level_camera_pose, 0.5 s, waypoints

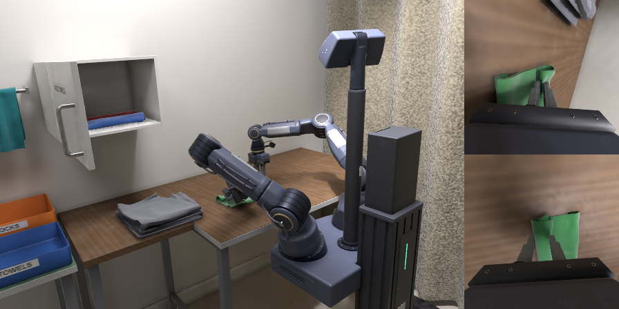R 107 606 1639, 7 99 -9, 58 -11 -81, 31. L -54 637 1484, -45 64 62, -37 -77 52, 7. Base. Camera 665, -2 28 96, 100 6 0
R527651660507599491558489419031 L486659621455564562463423552007 B500500500

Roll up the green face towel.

R526659660509599487557484420030 L486659621455563563463423552007
